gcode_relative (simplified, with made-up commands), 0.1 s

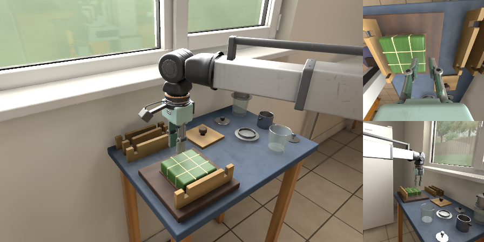R 361 -697 101, 0 0 -100, -1 -100 0, 25. Base. Camera 695 -236 492, -53 -70 -48, -80 59 2

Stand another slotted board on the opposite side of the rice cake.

G91 G1 X-0.1 Y-24.7 Z-4.1
